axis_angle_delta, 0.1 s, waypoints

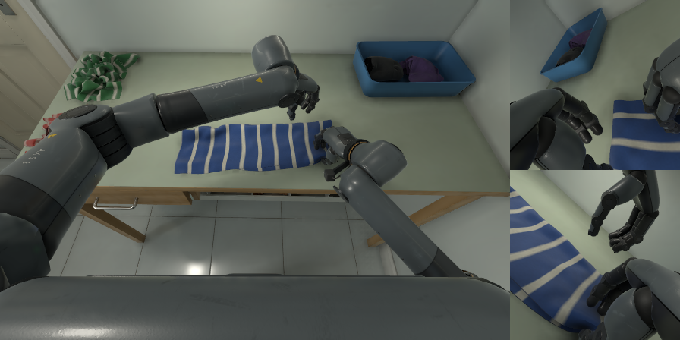R 488 -193 821, 21 5 -98, 95 21 21, 28, tips 17 26 123, 26 71 125, 6 71 125, -15 71 121. L 589 -126 882, 0 0 -100, -61 80 0, 37, tips 17 -20 124, 26 -74 125, 6 -74 125, -15 -74 121. Base. Head 0 60. Camera 116 1 1371, 50 0 -87, 0 -100 0

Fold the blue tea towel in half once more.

right position: 0.1 -0.2 -0.6; rotation: -0.23 0.97 0.02 10.9; gripper: 3.6; thumb: -0.2 -0.8 0.1; index: 0.0 0.0 0.0; middle: 0.0 0.0 0.0; ring: 0.0 0.0 0.0
left position: 0.0 0.0 0.0; rotation: -0.23 0.18 0.96 0.3; gripper: 3.6; thumb: 0.0 0.0 0.0; index: 0.0 0.0 0.0; middle: 0.0 0.0 0.0; ring: 0.0 0.0 0.0
base: 0.0 0.0 0.0
head: -0.2 0.0
